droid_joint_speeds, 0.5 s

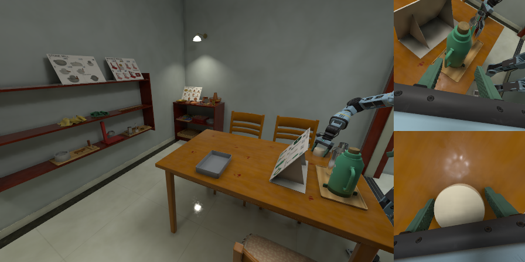R joints 33 72 -63 106 -132 38 23, 367 -389 767, 35 14 -93, 38 -93 0, 91. L joints 54 48 -22 94 -75 90 -55, 475 252 1096, 4 -79 -61, -100 -5 -1, 60. Torso joints 504. Base. Camera 1183 913 1413, 13 -93 -36, -99 -13 -1

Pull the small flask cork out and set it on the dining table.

[-0.01, 0.14, 0.03, 0.16, 0.04, 0.02, 0.04, 0.07, 0.00, 0.00, 0.00, 0.00, 0.00, 0.00, 0.00, 0.45, 0.000, 0.000, 0.000, 0.000]
